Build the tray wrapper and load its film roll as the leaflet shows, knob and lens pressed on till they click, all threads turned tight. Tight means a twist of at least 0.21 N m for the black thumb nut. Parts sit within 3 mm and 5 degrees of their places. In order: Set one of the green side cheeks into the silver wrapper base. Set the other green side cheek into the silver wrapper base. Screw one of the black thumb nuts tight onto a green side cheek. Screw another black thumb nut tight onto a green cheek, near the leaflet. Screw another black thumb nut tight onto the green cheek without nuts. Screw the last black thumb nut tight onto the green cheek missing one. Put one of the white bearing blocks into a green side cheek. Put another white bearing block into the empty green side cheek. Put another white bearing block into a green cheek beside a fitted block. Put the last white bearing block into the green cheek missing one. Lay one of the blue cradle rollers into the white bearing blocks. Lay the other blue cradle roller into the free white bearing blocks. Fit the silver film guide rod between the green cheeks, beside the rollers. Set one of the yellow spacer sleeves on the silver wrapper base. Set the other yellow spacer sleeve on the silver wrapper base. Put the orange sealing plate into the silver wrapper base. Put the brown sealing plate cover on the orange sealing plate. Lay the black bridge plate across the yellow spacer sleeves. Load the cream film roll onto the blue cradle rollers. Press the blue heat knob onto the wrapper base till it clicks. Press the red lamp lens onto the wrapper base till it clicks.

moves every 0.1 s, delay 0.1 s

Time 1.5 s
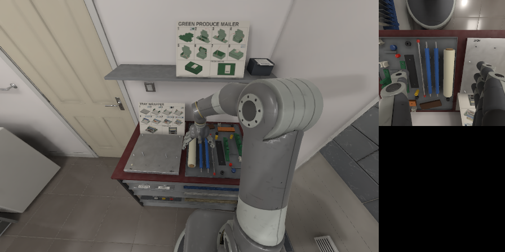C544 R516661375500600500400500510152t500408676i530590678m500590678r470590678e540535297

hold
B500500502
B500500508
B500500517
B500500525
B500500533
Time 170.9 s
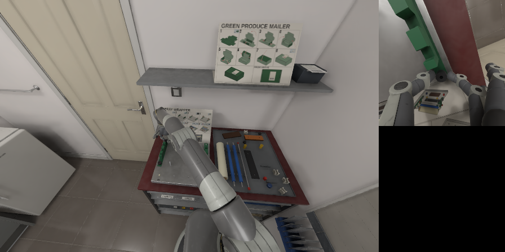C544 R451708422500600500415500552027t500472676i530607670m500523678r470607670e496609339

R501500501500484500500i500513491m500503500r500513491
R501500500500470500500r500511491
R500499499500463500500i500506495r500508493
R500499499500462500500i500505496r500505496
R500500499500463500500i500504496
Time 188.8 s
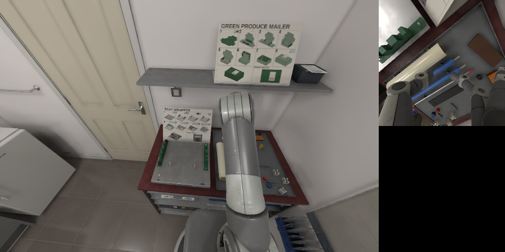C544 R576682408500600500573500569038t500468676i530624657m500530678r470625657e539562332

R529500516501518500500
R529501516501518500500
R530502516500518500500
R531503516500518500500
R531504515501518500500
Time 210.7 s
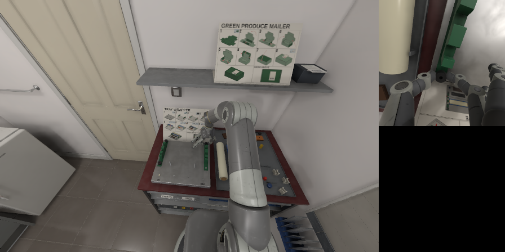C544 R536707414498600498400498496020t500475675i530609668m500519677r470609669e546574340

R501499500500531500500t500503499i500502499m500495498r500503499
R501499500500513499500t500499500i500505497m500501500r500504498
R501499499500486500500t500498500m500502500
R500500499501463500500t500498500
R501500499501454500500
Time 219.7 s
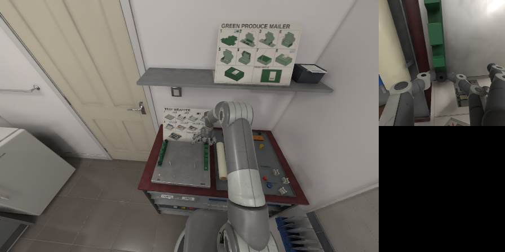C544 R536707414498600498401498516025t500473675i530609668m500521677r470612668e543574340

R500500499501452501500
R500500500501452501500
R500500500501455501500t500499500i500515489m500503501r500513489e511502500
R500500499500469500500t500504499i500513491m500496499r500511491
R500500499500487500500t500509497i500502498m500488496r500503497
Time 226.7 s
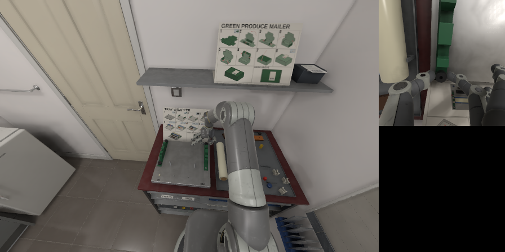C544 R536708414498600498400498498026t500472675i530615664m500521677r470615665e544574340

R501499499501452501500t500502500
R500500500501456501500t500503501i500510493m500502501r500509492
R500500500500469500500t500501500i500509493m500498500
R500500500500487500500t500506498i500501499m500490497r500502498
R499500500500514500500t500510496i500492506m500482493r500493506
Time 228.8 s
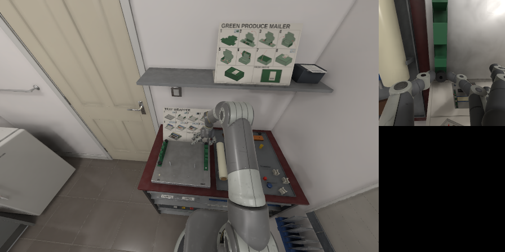C544 R536708414498600499400498506025t500473675i530613666m500522677r470613666e545574340

R499500500501453501500t500501500m500498500
R500500500501455501500t500499500i500512491m500500501r500512491
R500500499500469500500t500504499i500510493m500496499r500510492
R500500500500487500500t500509497i500501500m500488496r500500499
R499500501500514500500t500513496i500493506m500482493r500494505
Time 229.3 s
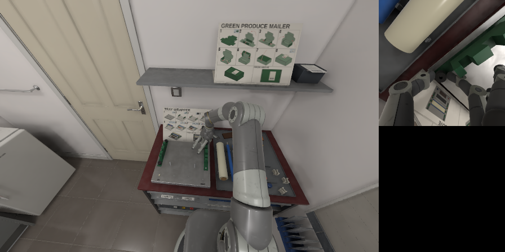C544 R536708414498600498427498432025t500472675i530621660m500521677r470622660e553575340

R499500500500537500500i500491507m500484494r500494505
R499499501499547499500t500513496i500492506m500483494r500496503
R499499501499548499500i500494504r500496503e479498500
R500500501499548499500i500494504
R500499501499545499500t500509497i500497502m500487495
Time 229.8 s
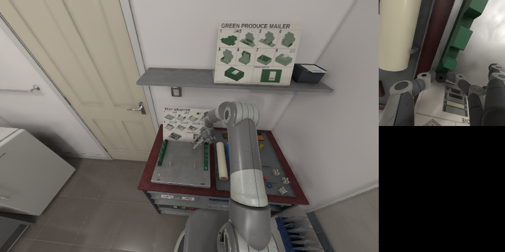C544 R536708414498600498401498487021t500475675i530611668m500519677r470611668e547574340

R500499501500531499500t500503499i500501499m500495498r500501499
R501500500500512500500t500499500i500504498m500501500r500502499
R502500500500486500500t500498500m500501500
R501500500501463500500
R501500499501454501500
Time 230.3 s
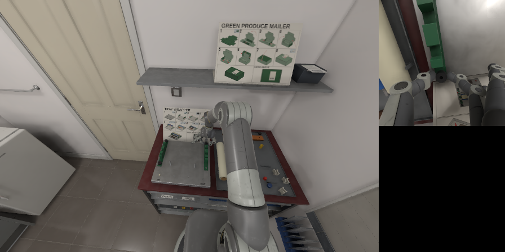C544 R536707414498600498403499524025t500473675i530611668m500522677r470610669e543574340

R500500499500452501500
R500500499501452501500t500501500
R500500499501455501500t500503501i500513489m500502501r500513489
R500500500501469500500t500502500i500512490m500497500r500512490
R499500500500488500500t500507498i500504497m500489497r500505495
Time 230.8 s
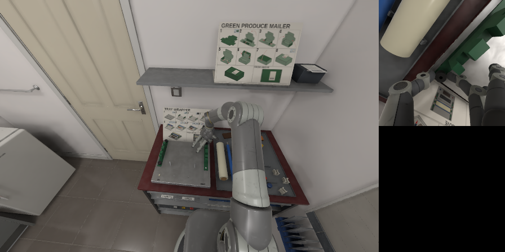C544 R536707414498600498421498438026t500472676i530614666m500522677r470614666e553575340

R499500500499514500500t500511496i500492506m500482493r500493505
R499500500499537500500t500512495i500492506m500483493
R499500500500547499500t500514496i500492506m500482494r500492506e481496500
R499499500499548499500t500513496i500492505m500483494r500492505
R500499500499547499500i500492505r500492505
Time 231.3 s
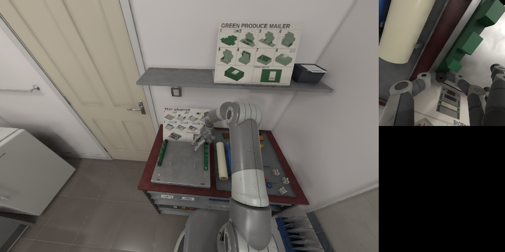C544 R536708414498600499405498469021t500475675i530614666m500519677r470613666e549575340

R500500501499545499500t500510497i500495503m500487495r500495503
R500500500500531500500t500503499i500502499m500495498r500502499
R501500500500513500500t500499500i500506497m500501500r500505497
R501500499500486500500t500498500i500505497m500502500
R500500499501463500500t500498500m500501500
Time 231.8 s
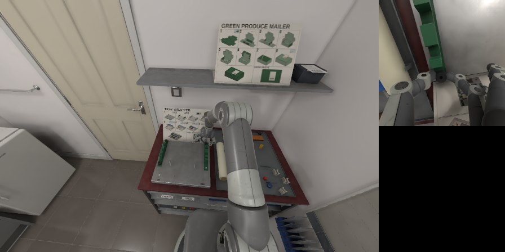C544 R536708414498600499406498534023t500474676i530610668m500520677r470609668e542574340

R500499499501453500500t500498500
R501499500501452501500
R501500500501453501500e514502500
R500500500501455501500i500513490r500513490
R499500499500468500500t500505499i500510492m500493498r500511492
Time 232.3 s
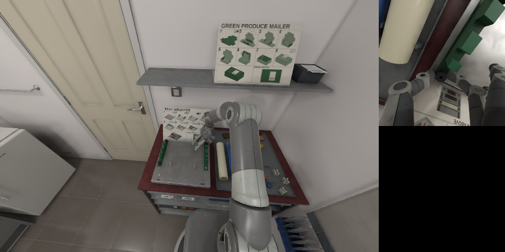C544 R536708414498600499412498453027t500471676i530612667m500521677r470611667e550575340

Rt500510497i500501499m500486495r500501499
R500500500500514500500t500514496i500494505m500482493r500492506
R500500501500537500500t500512496i500494505
R500500501499546499500t500512496i500496503m500483493r500492505
R500500500499548499500i500496503m500482493r500492505
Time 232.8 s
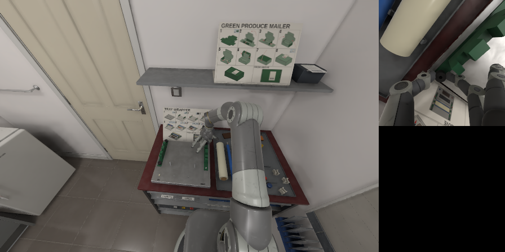C544 R536708414498600499413498452021t500474675i530614666m500518677r470614665e550575340

R500500500499548499500i500496503r500492505
R501499500499545499500t500509497i500498501m500486495r500495503
R501500500499531500500t500503499i500501499m500495498r500501499
R502500500500513500500t500499500i500503498m500501500r500505497
R502500499501487500500t500498500m500502500
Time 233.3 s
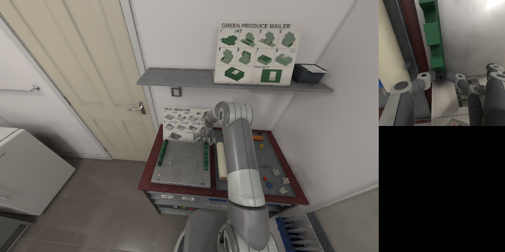C544 R536708414498600498405499531021t500474675i530609669m500519677r470605671e543575340

R501500499501463500500
R500500499500453500500
R500500499501452501500
R500500500501453501500e514501500
R500499500501456501500t500502501i500513489m500500501r500514489
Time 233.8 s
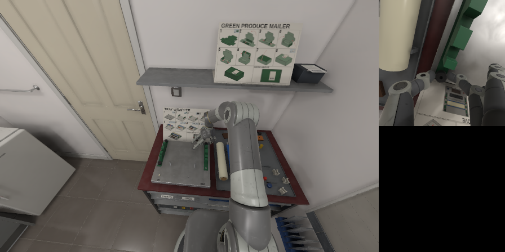C544 R536708414498600499405498470026t500472675i530612667m500521677r470610668e549575340

R499500500500469500500t500503501m500502501
R500500500500487500500t500501500i500510491m500499500
R499500500500514500500t500505498i500503497m500491497r500500501
R499500500500537500500t500510496i500497502m500483494r500495504
R499500500499546499500t500510496i500494504r500492506
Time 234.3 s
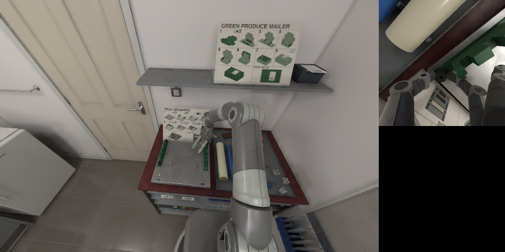C544 R536708414498600498422498438024t500473676i530620661m500521677r470624658e552575340

R500499501499548499500t500511496i500494504m500484494r500490508
R500499501499548499500i500497502r500494504
R500499501499544499500t500509497m500487495
R501499500500531500500t500503499m500495498r500503498
R502499500500517500500t500499500i500505497m500501500r500507495
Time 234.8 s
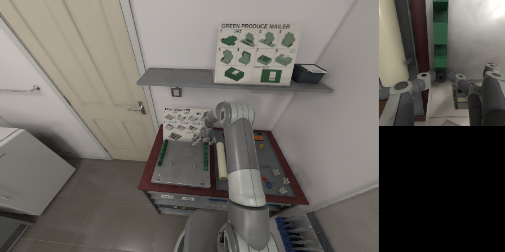C544 R536708414498600498402499522021t500474675i530606671m500519677r470607671e544575340

Rt500498500m500502500
R501500500500501499500
hold
R500500500500500500500t500501500m500498500
R500500500500497500500
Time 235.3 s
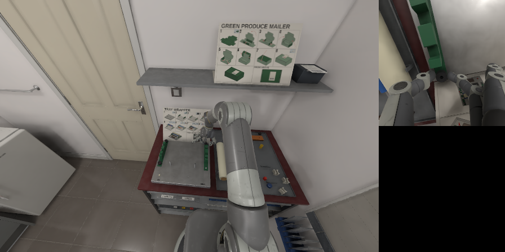C544 R536708414499600498407499537027t500473675i530609669m500523677r470610669e542574340

R500500499500479501500m500498499
R500500499501461501500m500498499
R500500499501454501500e513501500
R500500499501453501500
R499500500501453501500
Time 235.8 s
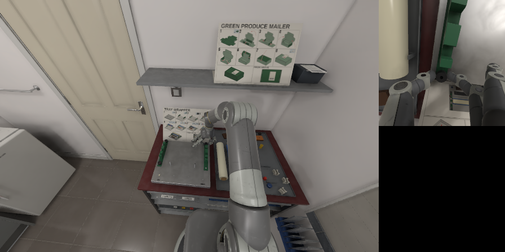C544 R536708414498600498401498488025t500473675i530610669m500522677r470610669e547575340

R500500500501455500500t500499501i500515488m500502501r500515488
R500500500501468500500t500504499i500514489m500495499r500514489
R499500500500487500500t500509497i500507494m500487496r500507494
R499500500499514500500t500513496i500496503m500482493r500496503
R499500500499537500500i500492506m500484494r500492506
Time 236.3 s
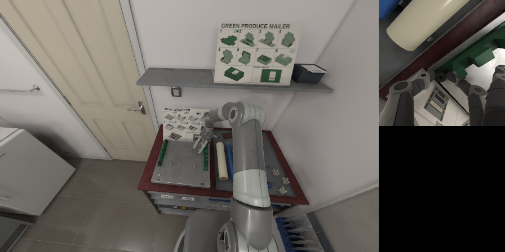C544 R536708414499600499429498430023t500473675i530621660m500519677r470621660e553576340

R499499501500547499500t500513496i500492506m500483494r500492506
R499499501500548499500i500492506r500492506
R499500501499548500500i500492505r500492505
R500500501499545500500t500510497i500495503m500487495r500495503
R500499500499531499500t500503499i500501499m500496499r500501499
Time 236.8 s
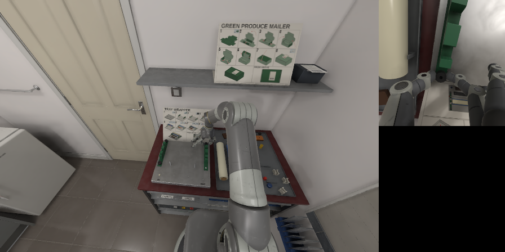C544 R536708414498600498400498506021t500474675i530609669m500519677r470609669e546575340

R501499500500513499500t500499500i500506496m500501500r500506496
R501500500500486500500t500498500m500502500
R502500499501463501500e510500500
R501500499501454501500
R500500499501452500500t500501500
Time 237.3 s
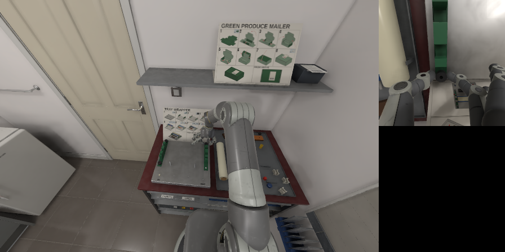C544 R536708414498600499400498507026t500472675i530612667m500522677r470612667e545574340

R500500500501452500500
R500500500501455501500t500499501i500512490m500502501r500512490
R500500500500469501500t500504499i500510492m500494499r500510492
R500500499500488500500t500510497i500501499m500486495r500501499
R499500500500514500500t500514496i500492506m500480493r500492506
